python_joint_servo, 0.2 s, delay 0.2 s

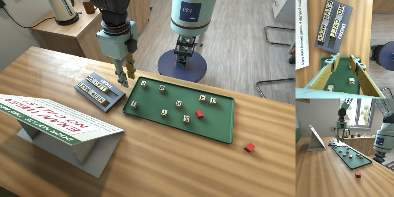R joints 11 49 105 -1 26 88, 788 -155 81, 1 -1 -100, -99 14 -2, 44. Torso joints 156. Camera 1179 107 592, -51 -23 -83, -33 94 -5
arm.servo_j([0.199, 0.848, 1.829, -0.017, 0.448, 1.531])
arm.gripper.move(0.044)
torso.move(0.156)

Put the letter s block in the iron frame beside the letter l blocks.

arm.servo_j([0.130, 0.829, 1.926, 0.008, 0.389, 1.447])
